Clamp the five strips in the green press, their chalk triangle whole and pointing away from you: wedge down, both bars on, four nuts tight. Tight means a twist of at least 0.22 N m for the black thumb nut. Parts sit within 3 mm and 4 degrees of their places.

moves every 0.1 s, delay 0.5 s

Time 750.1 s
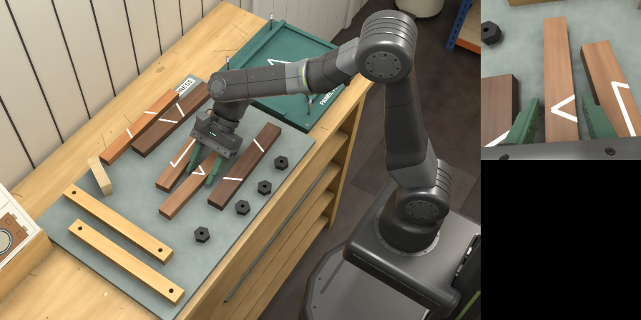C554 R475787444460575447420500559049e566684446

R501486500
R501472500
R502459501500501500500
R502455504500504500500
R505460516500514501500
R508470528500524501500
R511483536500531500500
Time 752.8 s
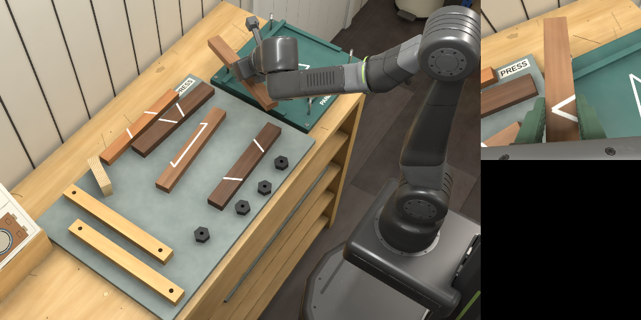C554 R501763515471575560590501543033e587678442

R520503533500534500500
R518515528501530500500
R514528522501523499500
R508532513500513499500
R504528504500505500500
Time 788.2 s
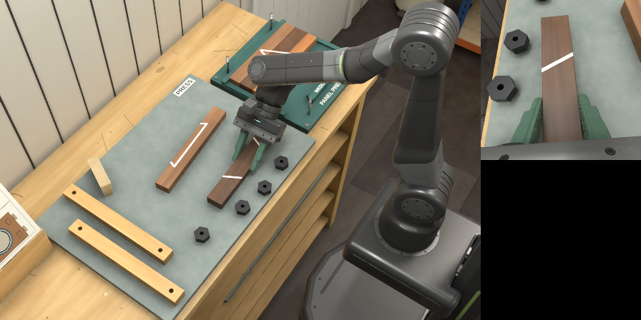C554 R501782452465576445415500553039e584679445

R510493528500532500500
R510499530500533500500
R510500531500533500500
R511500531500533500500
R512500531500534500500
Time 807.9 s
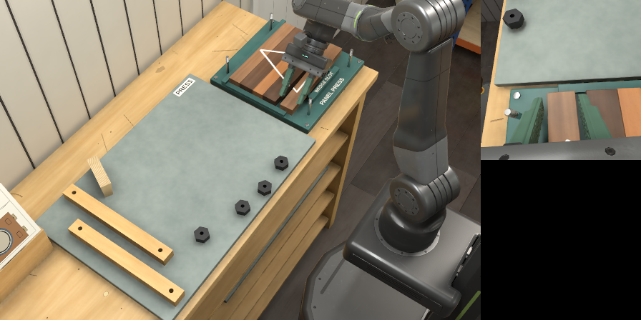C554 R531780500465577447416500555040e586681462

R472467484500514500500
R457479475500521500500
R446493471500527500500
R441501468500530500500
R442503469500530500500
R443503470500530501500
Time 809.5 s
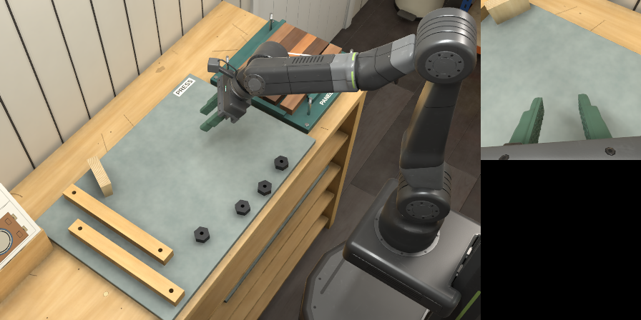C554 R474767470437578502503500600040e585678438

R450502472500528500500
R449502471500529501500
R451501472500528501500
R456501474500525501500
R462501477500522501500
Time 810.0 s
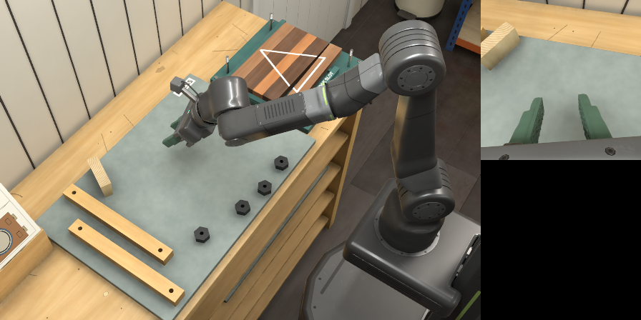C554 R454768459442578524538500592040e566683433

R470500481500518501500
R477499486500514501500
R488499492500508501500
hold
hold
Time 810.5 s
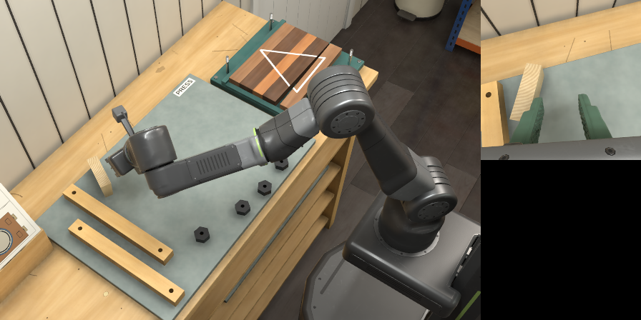C554 R428770444461578550578499563040e536702420

hold
hold
hold
hold
R502498501
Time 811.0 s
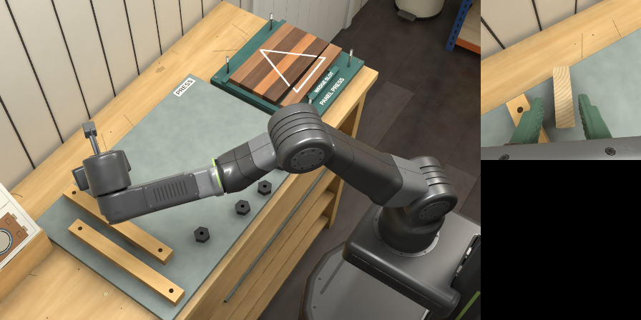C554 R420770439469577556588500548040e528711416

hold
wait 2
R497504509502500502500
R493510517505500503500
R493518516505500503500
R496522510504500502500
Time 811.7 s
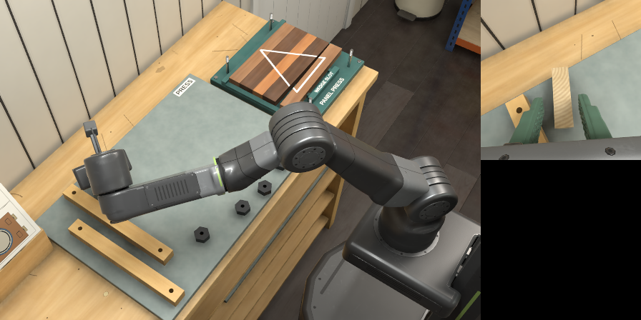C554 R420770439469577556587500549040e528711416

R499521505
R501518502
R502510501
hold
R501498500
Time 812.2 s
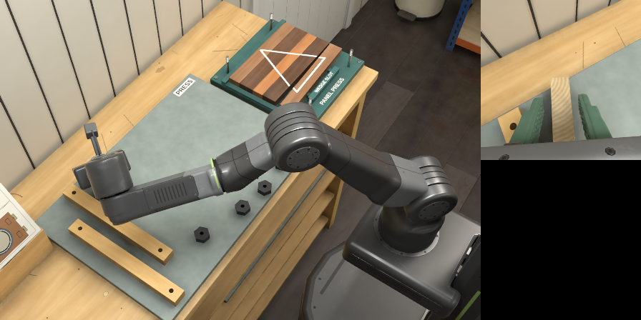C554 R417777445467572560588500548040e525714417

R501498500500500501473
R501499500
hold
hold
hold
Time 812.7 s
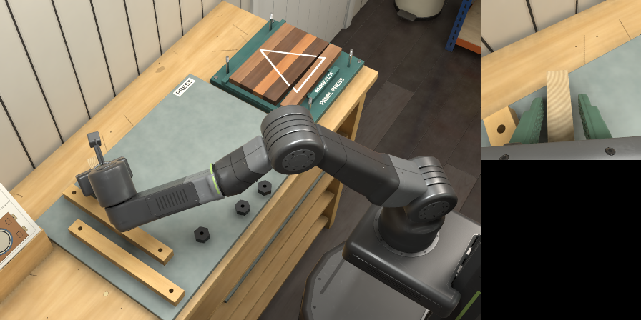C554 R417782445467572561587500548040e524715417

hold
hold
hold
R501487500
R502474500
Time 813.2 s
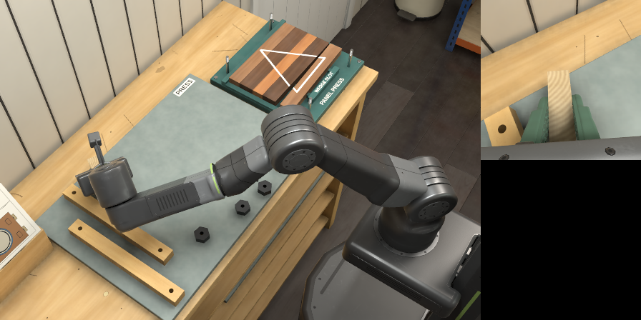C554 R417782445466572561587500548025e524715417

R503461501
R507457503500501500500
R519459510500504500500
R533467519500508500500
R546479527500511500500
R554491531500512500500
R558498532500513501500
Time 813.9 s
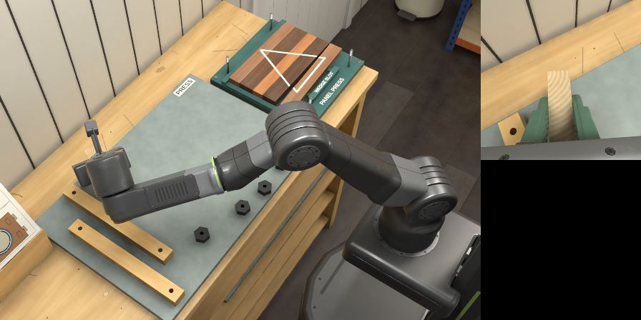C554 R418768446466572561588500548025e527711418

R559500532500514501500
R559500532500514500500
R559499533500514500500
R559499533500514500500
R559499532500514500500
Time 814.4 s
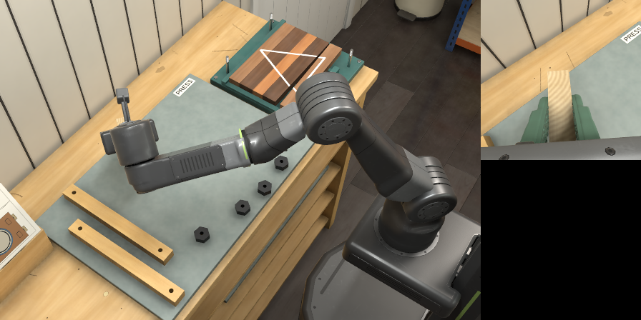C554 R441759459477572566595501531025e543696424

R558500532500514501500
R559500532500514501500
R559499532500514500500
R558499532500514500500
R558500532500514501500
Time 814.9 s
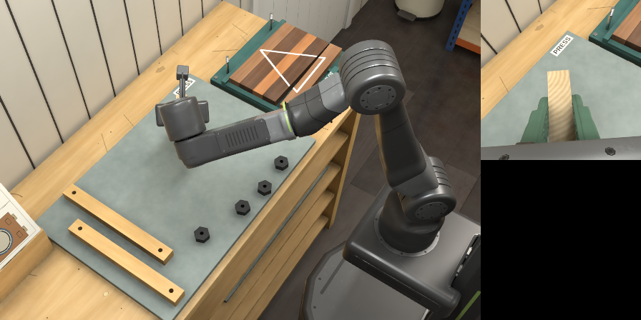C554 R472759476494572570600502507025e561686431

R558500531500513501500
R558499531500513500500
R558499531500514500500
R558499532500514500500
R557500531500513500500
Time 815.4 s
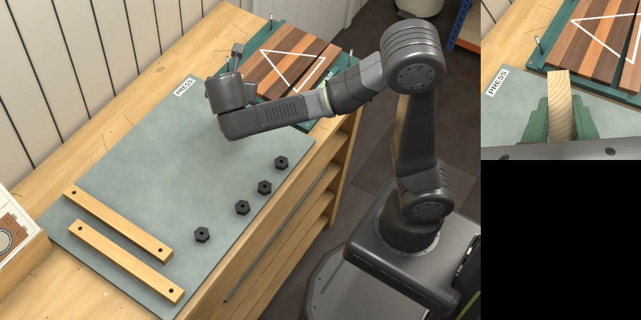C554 R503759493510572569598504481025e578680437

R557501531501513501500
R555503530501513501500
R546513525501511500500
R534524519500509500500
R519529511500505500500
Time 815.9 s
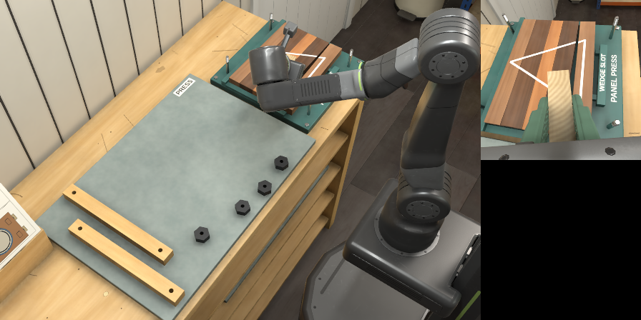C554 R533759510526572564591504458025e593677439

R508527504
R502516500
R501505500500500500500
hold
hold
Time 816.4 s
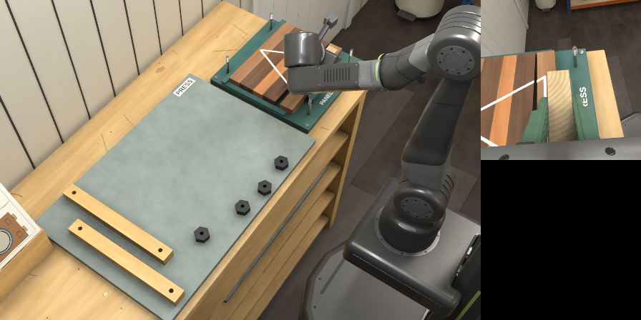C554 R555768521536572559582506443025e595677441

hold
hold
R499500499
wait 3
R500505500
R500509499
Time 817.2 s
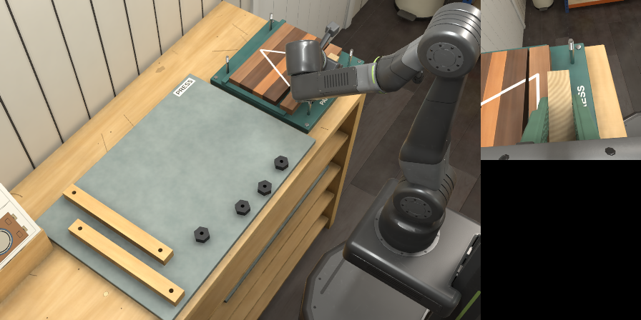C554 R555772522536572559582506443025e592677442

R500509499
R500506500
hold
R499500500
R497499501
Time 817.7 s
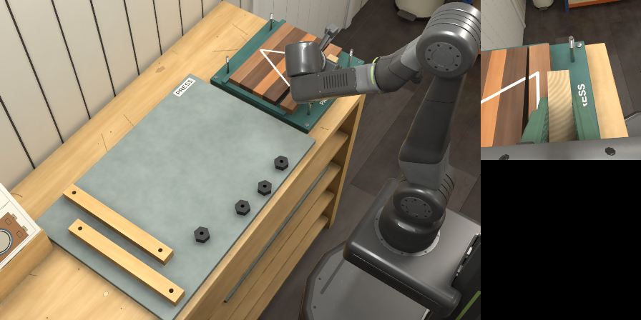C554 R555774521536572559582506443025e591677443

R496500503
R495500504
R495500504
hold
R498499501
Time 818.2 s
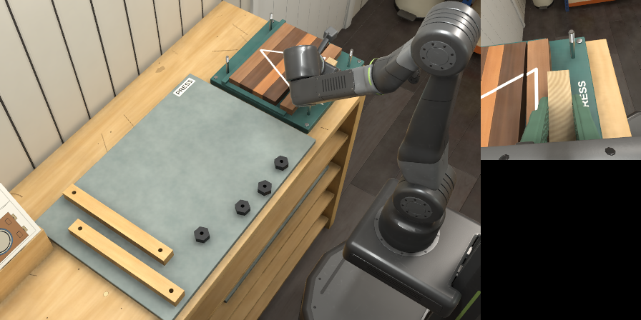C554 R554776522536572559582506443025e590677444

R499499500500500500500
hold
hold
R500500500
R500501500
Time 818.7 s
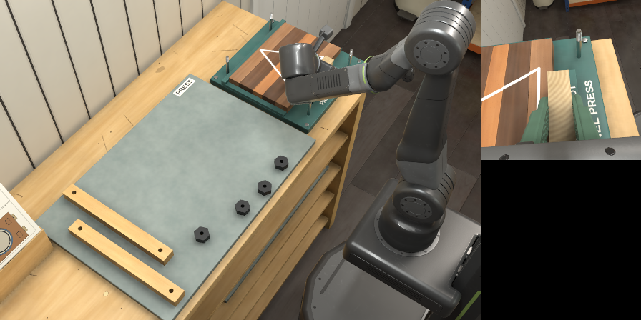C554 R552776523537572559582505443025e587678445

R500503500
R501503500
R501502500
hold
hold
hold
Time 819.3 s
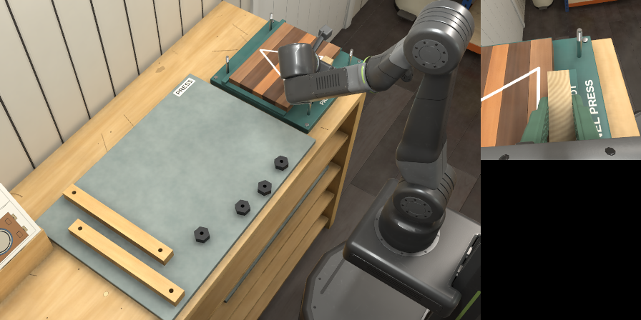C554 R552777523537572559582505442025e587678445

R500500499
R501501499
R501502499
R501502500
hold
R501501499
hold
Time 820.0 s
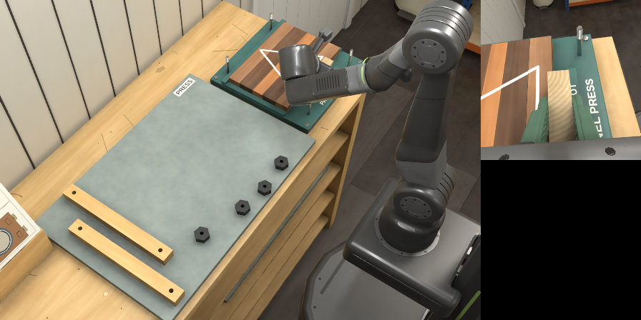C554 R552778523537572559582505443025e587678446

hold
R501499500500500500500
hold
hold
R500500499
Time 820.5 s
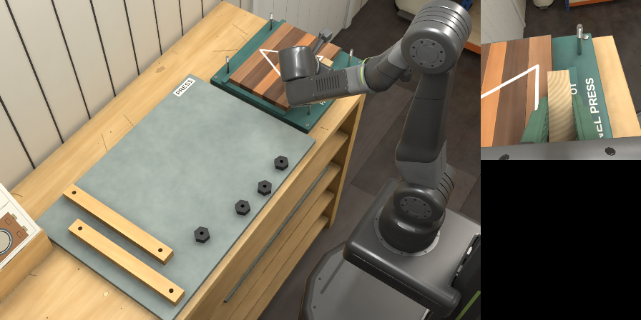C554 R552778523537572559582506443025e586678446

R500500499500500500516
hold
hold
hold
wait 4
R501487500499500499500
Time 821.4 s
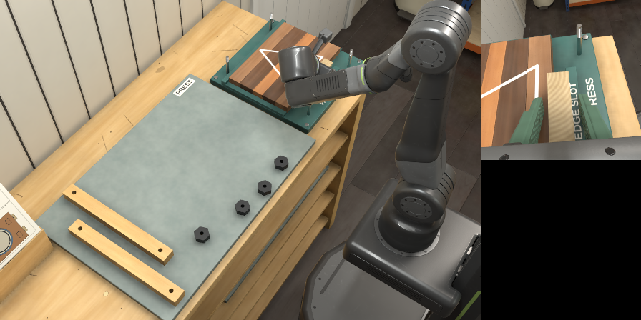C554 R552778523537572559582506443041e586678446

R499474497498499498506
R488469487498495498500
R474472475498490499500
R461483464498485500500
R453495458498482500500
R450502455499481500500
R449504453498481500500
R449504453498480501500
R449504453498480501500
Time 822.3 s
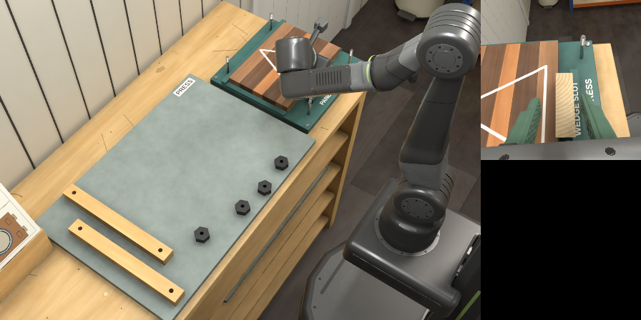C554 R545766516532573561587502451047e593677440

R449504452497480500500
R448504452497481500500
R448504452498481500500
R449504452498480500500
R449503452498480500500
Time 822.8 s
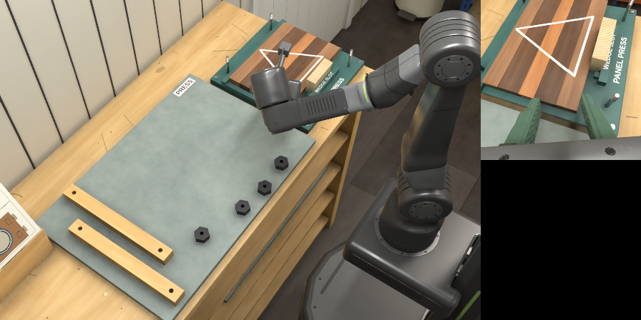C554 R518766492510574566599501484047e589677436

R449503452498480500500
R449504452497480500500
R449503452497480499500
R449503451498480499500
R450504451498480500500
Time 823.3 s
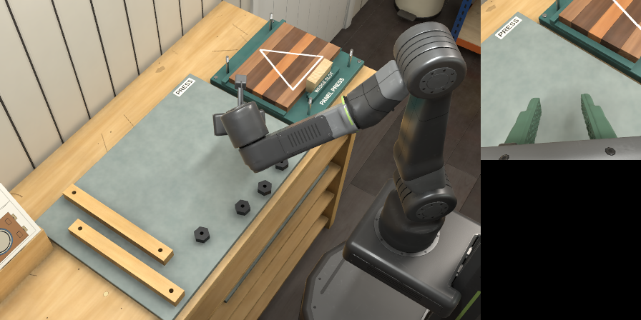C554 R491768466487577563598500520047e577680430

R450503451498480500500
R450503451498480499500
R452503452499481499500
R455503456499482499500
R464502464499486500500
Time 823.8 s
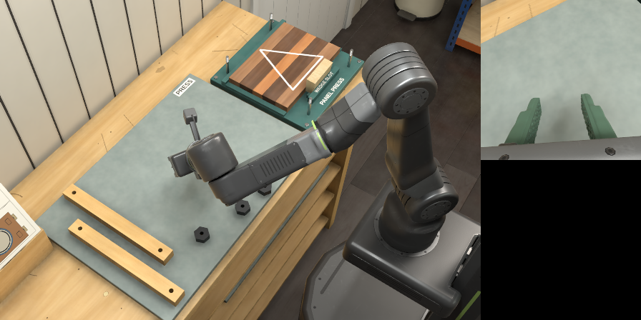C554 R464770440468579552585500553047e563685422

R475501475499490500500
R487500487499494500500
hold
hold
hold
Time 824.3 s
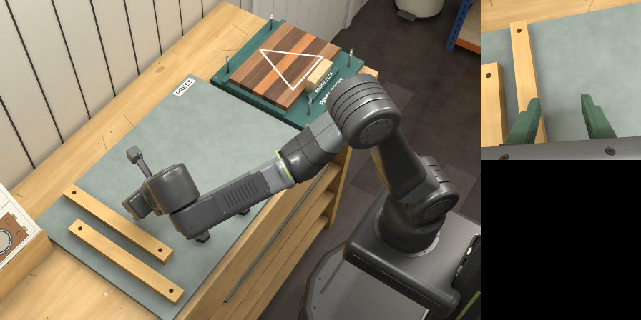C554 R439771415455581537563499578047e549695413

hold
hold
hold
R502499501
hold
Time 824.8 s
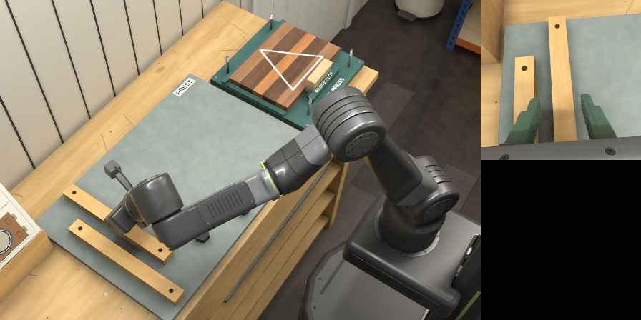C554 R434772411453581533557500582047e547696411

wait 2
R494508506502500503500
R488517510503500505500
R487525511503500505500
R491526508503500504500
R496525505
R499520501
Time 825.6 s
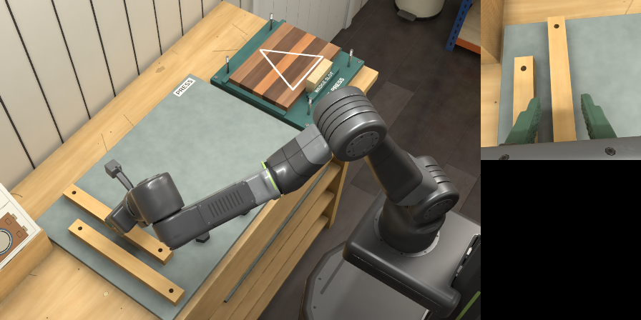C554 R433773412451580534557500582047e546697411

R501511500500500501500
hold
hold
R501499501500500500474
hold
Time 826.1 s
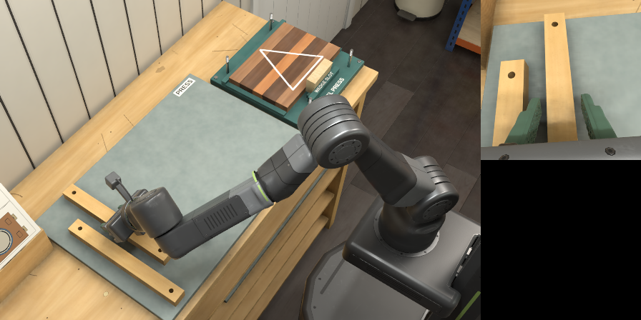C554 R429786415447576537557499582047e540702411

R501499500
hold
hold
hold
hold
hold
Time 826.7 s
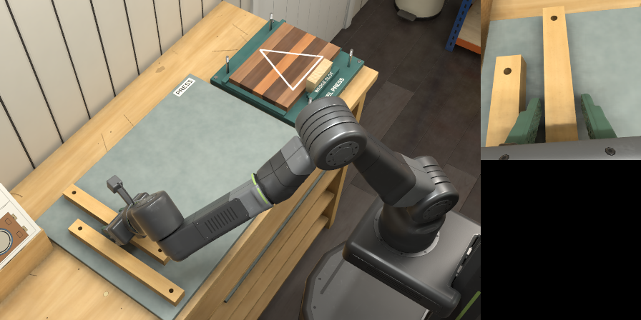C554 R429787415447576537557500582047e540702411

R501486501
R502471501
R503459501
R505455504
R514458516
R525466531
R535480543
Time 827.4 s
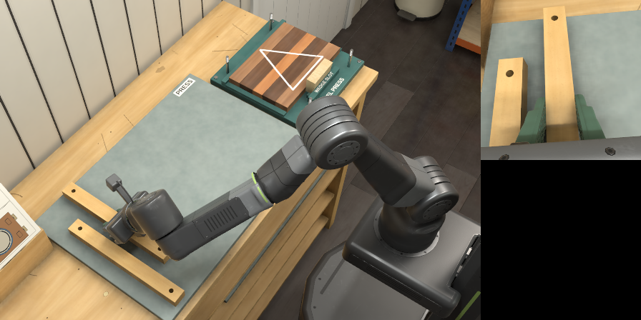C554 R429782415447576537557500582031e542700411

R541492549
R543499551
R543499552
R543499552
R543499552
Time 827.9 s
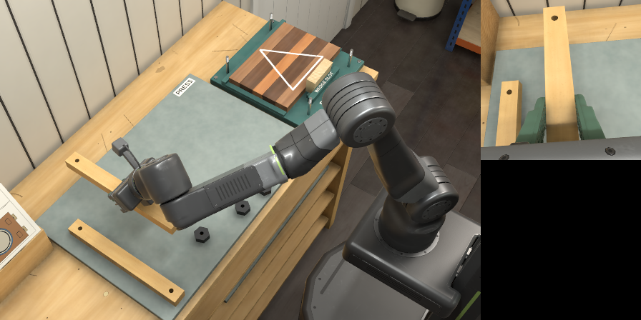C554 R438763426447576537557500582031e555690419

R543499552
R543499552
R543499552
R543499552
R543499552
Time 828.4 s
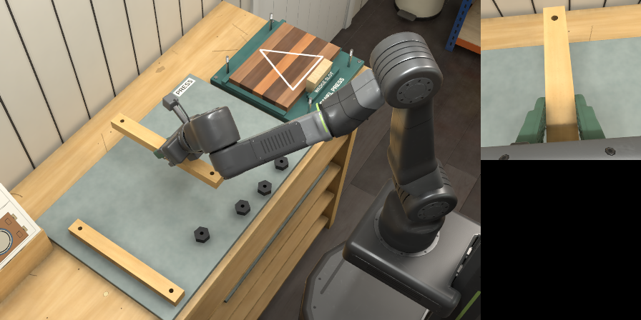C554 R460763454446576537557500582031e575680431

R543499552
R543499552
R542499551
R542499552
R542499552
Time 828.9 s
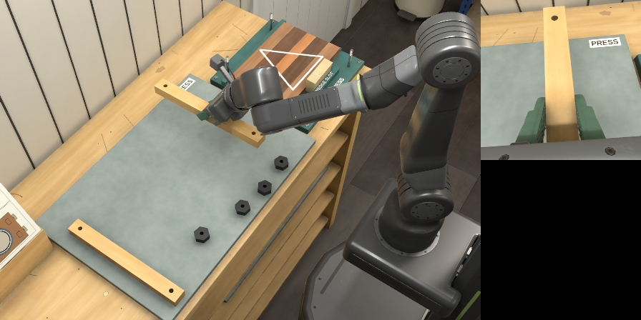C554 R483763482446576537557500582031e592677437

R542499552
R542499552
R542499553
R542499553
R542500552
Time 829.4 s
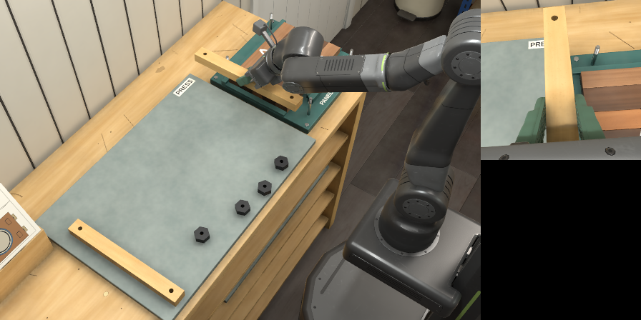C554 R506763509446576537557500582031e602676437

R541500552
R540501551
R537504546
R528510534
R517514520
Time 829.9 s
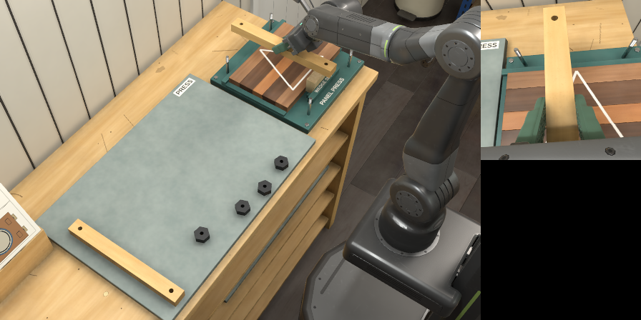C554 R528763537446576537557500582031e600676442

R507510508
R502503502
hold
hold
hold
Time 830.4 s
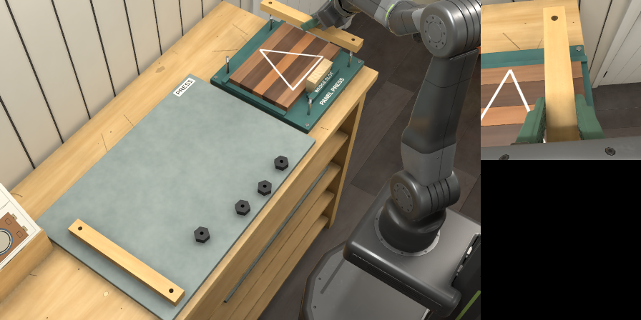C554 R545767557447576537557500582031e596678455

hold
R499499497
hold
R499499498
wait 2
R499502499
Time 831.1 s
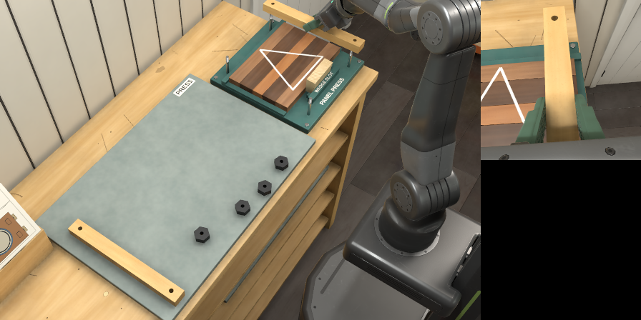C554 R545768558447576537557500582031e596678456

R498506499500500501500
R499508499
R500507499
hold
hold
hold
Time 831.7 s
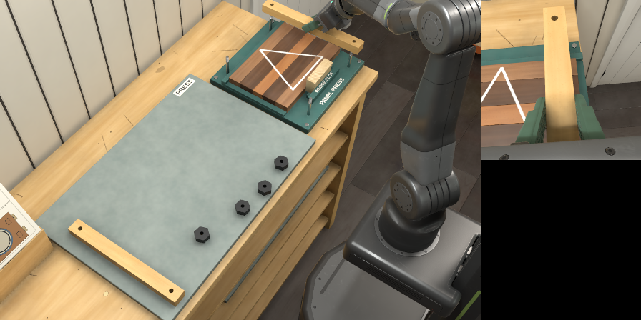C554 R545770558446576537557500582031e596679457

R500500499
R501501499499500500500
R501503499
R501504500
R500505499
R500505499
